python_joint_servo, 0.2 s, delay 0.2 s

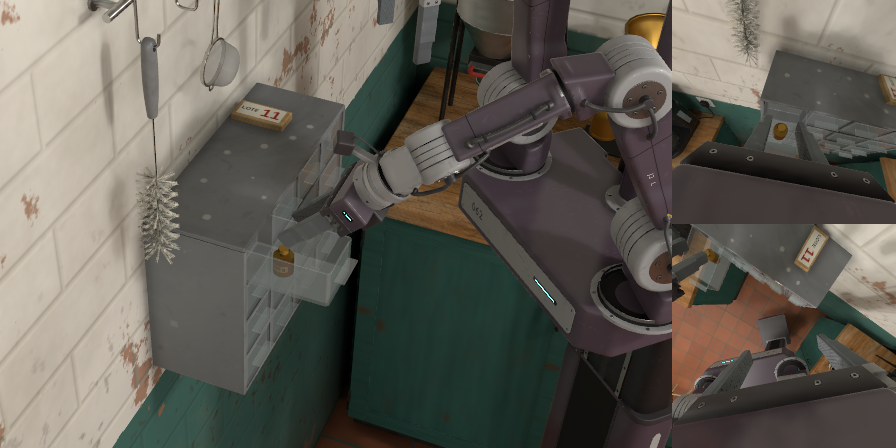R joints 4 -7 73 0 114 -4, 277 -204 1581, 0 0 -100, 0 -100 0, 110. L joints -14 14 105 47 29 -66, 518 -27 1418, 50 -50 -71, -71 -71 0, 41. Torso joints 956. Camera 1004 1072 2415, -34 -69 -63, -91 41 5
right.servo_j([0.076, -0.114, 1.275, 0.000, 1.982, -0.076])
right.gripper.move(0.110)
left.servo_j([-0.253, 0.240, 1.829, 0.827, 0.507, -1.154])
left.gripper.move(0.041)
torso.move(0.956)

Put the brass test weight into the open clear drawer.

left.servo_j([-0.230, 0.159, 1.768, 0.685, 0.628, -0.998])
